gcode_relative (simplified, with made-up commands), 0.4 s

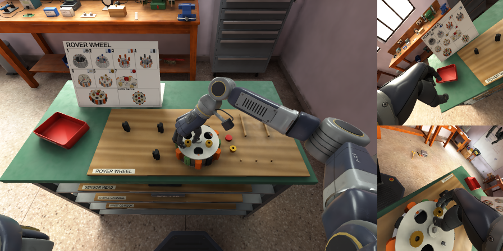R 450 2 97, -1 -1 -100, -34 94 0, 27, tips 15 26 124, 23 68 125, 6 68 125, -10 41 57, -22 41 52. L 357 500 303, 0 0 -100, -100 0 0, 25, tips 15 -19 125, 15 -75 126, 6 -44 75, -10 -40 66, -21 -39 59. Base. Head 0 52. Camera 108 1 638, 61 0 -79, 0 -100 0

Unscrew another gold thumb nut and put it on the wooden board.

T1 G91 G1 X-0.3 Y0.3 Z-0.4 A-0.1 B0.0 C-40.7 S29.0
T1 M100 (thumb) 0.0 -1.2 0.0
T1 M100 (index) 0.0 1.0 0.0
T1 M100 (middle) -0.4 1.2 0.1
T1 M100 (ring) 0.0 -1.5 2.3
T1 M100 (little) 0.8 -0.9 5.2
T2 G91 G1 X-0.1 Y0.3 Z-0.1 A0.0 B0.0 C0.0 S25.3
